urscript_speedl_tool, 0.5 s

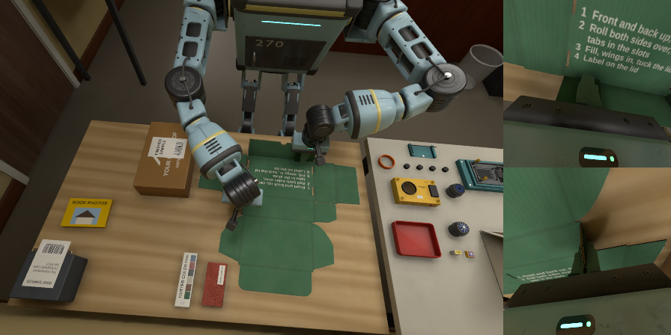R 13 780 302, 3 97 26, -100 1 10, 2. L 219 771 455, 0 100 0, -100 0 9, 0. Base. Camera 805, 5 88 47, 100 -5 0

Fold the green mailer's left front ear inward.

speedl(in_tool([0.000, 0.000, 0.000, 0.00, 0.00, 0.00]), a=5) # right
rq_move(252) # right
speedl(in_tool([0.096, -0.039, -0.014, 0.00, 0.00, 0.00]), a=5) # left
rq_move(252) # left
set_base([0.000, 0.000, 0.000])
